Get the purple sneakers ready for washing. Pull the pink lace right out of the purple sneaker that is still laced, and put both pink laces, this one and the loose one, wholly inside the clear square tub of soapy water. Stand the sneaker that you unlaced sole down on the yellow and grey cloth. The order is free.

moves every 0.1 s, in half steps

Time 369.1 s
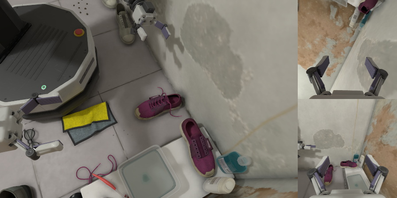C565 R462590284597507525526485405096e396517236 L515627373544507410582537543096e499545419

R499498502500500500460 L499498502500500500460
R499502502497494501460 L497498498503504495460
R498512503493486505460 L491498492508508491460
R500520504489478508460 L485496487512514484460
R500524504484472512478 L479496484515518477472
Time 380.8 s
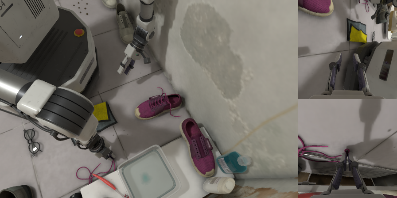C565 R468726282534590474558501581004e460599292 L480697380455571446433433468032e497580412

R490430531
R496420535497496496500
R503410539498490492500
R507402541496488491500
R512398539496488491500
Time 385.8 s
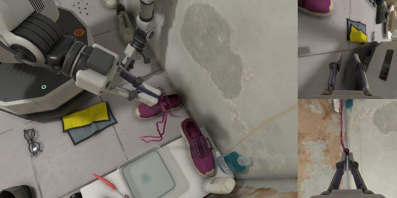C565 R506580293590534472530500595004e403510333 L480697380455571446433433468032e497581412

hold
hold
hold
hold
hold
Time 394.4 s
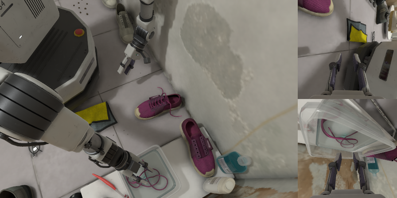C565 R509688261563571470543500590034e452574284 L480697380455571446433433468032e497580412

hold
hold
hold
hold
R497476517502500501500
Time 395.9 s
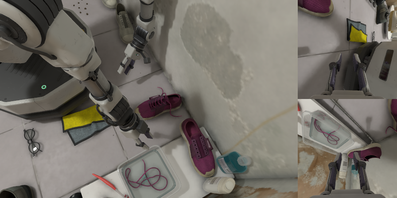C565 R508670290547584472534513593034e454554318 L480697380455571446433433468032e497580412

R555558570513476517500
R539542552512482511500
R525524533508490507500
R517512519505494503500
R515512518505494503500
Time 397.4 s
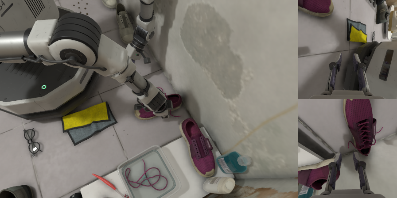C565 R531697331532593517490485598034e465583327 L480697380455571446433433468032e496580412

R525524594524472498500
R520518587524474498500
R514512570521480496500
R508508551516486495500
R504502530509492496500
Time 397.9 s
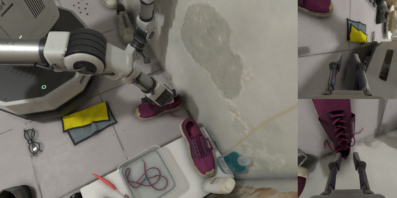C565 R535701351528588539471469590034e466596330 L480697380455571446433433468032e496580412

hold
hold
hold
hold
R506518510
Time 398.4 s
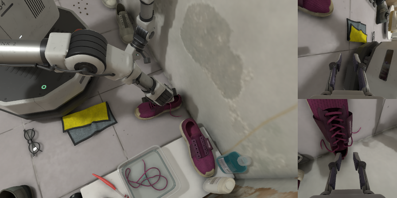C565 R536702353528587541469467589034e466597330 L480697380455571445433433468032e496580412

R513538521
R517550528
R518546526500500500500
R514540520
R512532516
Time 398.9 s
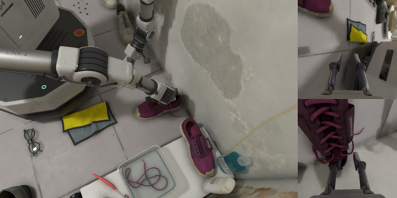C565 R540714359527587541469467589034e465614331 L480697380455571445433433468032e496580412

R509526512
R508522511
R503514506
hold
hold
hold
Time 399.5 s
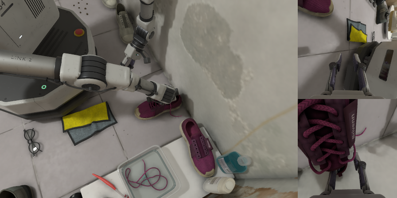C565 R541718361527587541469467589034e463625332 L480697380455571445433433468032e497580412

R500498500500500500466
hold
hold
hold
hold
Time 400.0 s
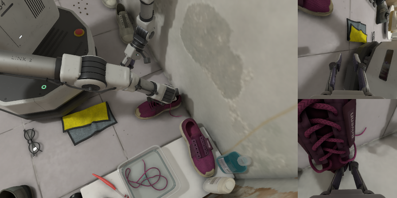C565 R542718361527587541470467589004e462625332 L480697380455571445433433468032e496580412

hold
hold
R488476493
R477454487501498498500
R470438481
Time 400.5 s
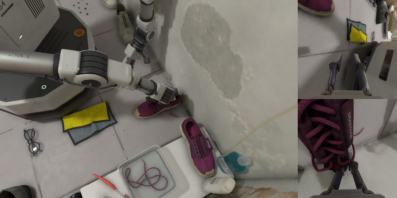C565 R540714360528586542469467589003e465615332 L480697380455570445433433468032e497580412

R467442481499494502500
R470452483499484502500
R473464487500472500500
R474472490498464499500
R474474490498462499500
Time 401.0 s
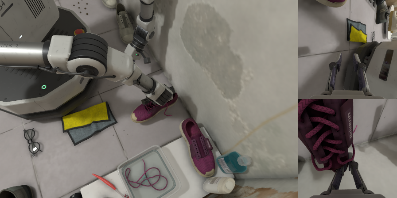C565 R533704356521587545454468583003e466599330 L480697380455570445433433468032e497580412

R472472489498462499500
R470474488500462500500
R470474488498462499500
R473476487498462499500
R470478488498462499500
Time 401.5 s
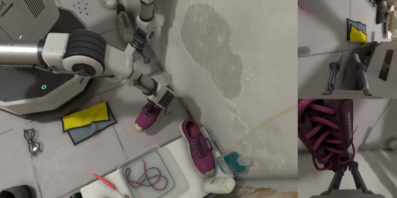C565 R526698353506587549428470563003e466594327 L480697380455571445433433468032e497580412

R469482490498462499500
R468484491498462499500
R467488493498462499500
R466492495498464499500
R468494496498464499500
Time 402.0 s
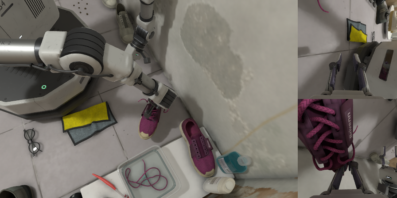C565 R518695350492587548412471538003e466591327 L480697380455571445433433468032e496580412

R467498497498462499500
R464502498498462499500
R462506499498462499500
R463508500497462498500
R468512500497462498500
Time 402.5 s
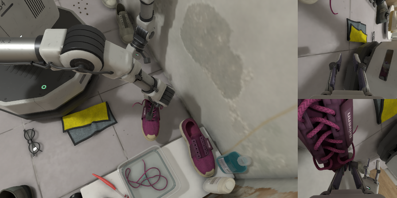C565 R508696350477588542404473503003e466591329 L480697380455571445433433468032e497580412

R474516501498464499500
R476524502498472499500
R478536506498482499500
R486550508
R495562509498498499500
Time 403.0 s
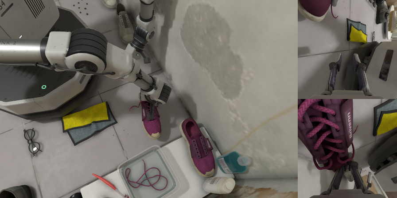C565 R503705351469588535405473483003e466598331 L480697380455571445433433468032e497580412

R501556507
R502544505
R501534503
R500528500
R500516500
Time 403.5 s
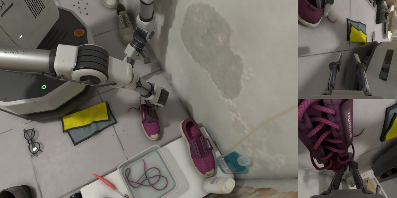C565 R503717352469588535405473483003e465611330 L480697380455571446433433468032e496580412

hold
hold
hold
R500498500501500498528
hold
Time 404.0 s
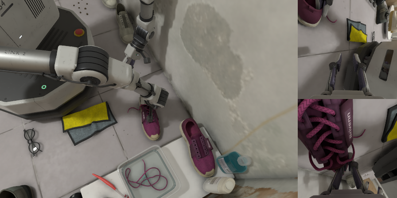C565 R503718352469589534405474483009e465612330 L480697380455571445433433468032e497580412

hold
hold
hold
hold
hold
hold
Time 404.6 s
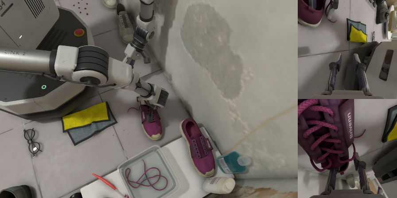C565 R503718352470589534405474483034e465612330 L480697380455571445433433468032e497580412

R508474491
R516446479
R523426472
R522428473501500503500
R515444477503510504500
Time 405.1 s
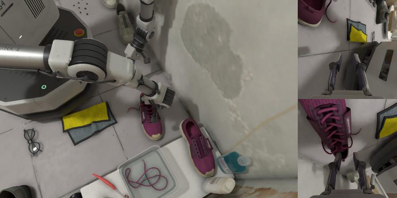C565 R508704347469589535405474484034e466602328 L480697380455571445433433468032e497580412

R506466481503520506500
R501482487504530509500
R499490493505534512500
R499492493505536512500
R498492495505538512500
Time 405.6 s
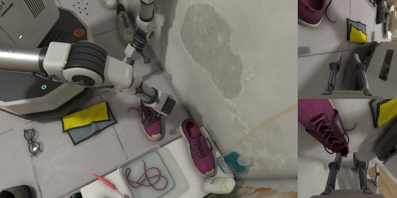C565 R508700344473585546407465510034e466599323 L480697380455571445433433468032e497580412

R498494495504538514500
R498494492506536515500
R498494492506534515500
R498494492506536515500
R497494494506536515500
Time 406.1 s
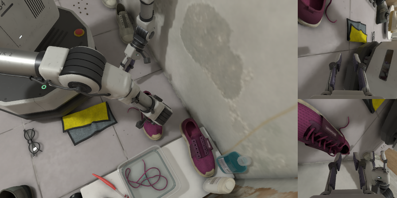C565 R508699342480579558420452537034e466597317 L480697380455571445433433468032e496580412

R497494494506534515500
R498492492506534515500
R498494492506534517500
R498494492506534517500
R498494492506534517500
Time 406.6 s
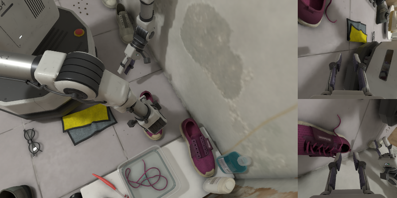C565 R507698340488574567443440556034e465596313 L480697380455571445433433468032e497580412

R499492493506534517500
R498494492508534518500
R498494492508534518500
R498494492508532518500
R499494493507532520500
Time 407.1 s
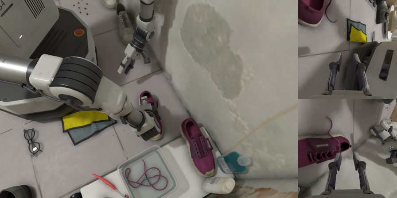C565 R507696338497568574473429565034e464595308 L480697380455571445433433468032e497580412

R498494492507534520500
R498494492508532518500
R498494492508532518500
R498494492509532521500
R498494492509532521500
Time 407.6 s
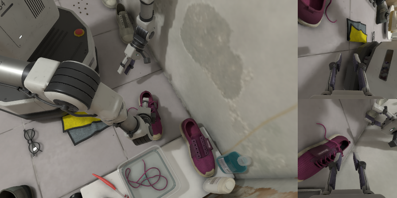C565 R507695336508563578506422562034e464593304 L480697380455571445433433468032e497580412

R499494493510530519500
R500494491510530519500
R500494491511532522500
R500494491511532522500
R499496493511530522500
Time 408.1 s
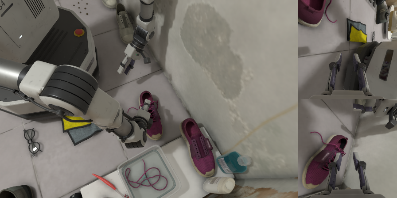C565 R507694333519558579538421549034e463592301 L480697380455571446433433468032e497580412

R500496491510530519500
R500496491510530519500
R500496491512530520500
R500496491512530523500
R503496490512530523500
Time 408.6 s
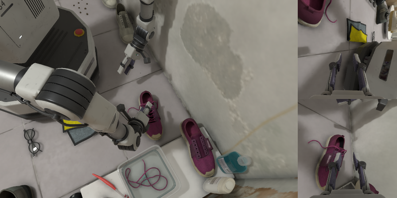C565 R507694331529555578563427527034e462591298 L480697380455571446433433468032e497580412

R503496490512530520500
R503498490512530520500
R503498490512530520500
R503498490513530521500
R503498490513530521500
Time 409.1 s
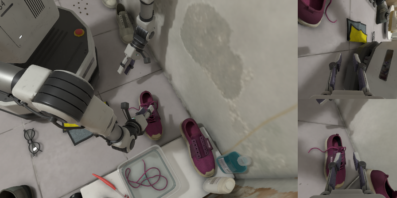C565 R508693328540553575580440500034e461590296 L480697380455571446433433468032e497580412

R502498492513530521500
R504498493514530520500
R504500493514530520500
R504502493513530521500
R503500495513528521500
